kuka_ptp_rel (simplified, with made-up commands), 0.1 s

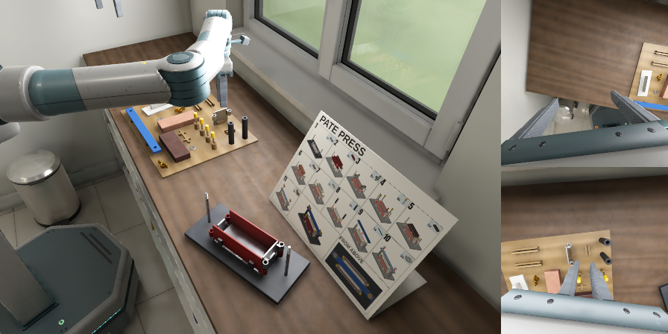R joints 96 51 -96 88 -86 89 -110, 655 -371 140, -1 0 -100, -53 -85 1, 26. L joints 110 37 -96 81 104 -98 45, 676 257 291, 0 0 -100, 0 -100 0, 128. Torso joints 661. Base. Camera -72 -1119 795, 56 48 -68, 65 -76 0

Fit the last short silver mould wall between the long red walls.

R: PTP_REL {A1 -0.89, A2 -1.09, A3 -0.02, A4 -0.72, A5 -0.62, A6 -0.79, A7 -1.98}
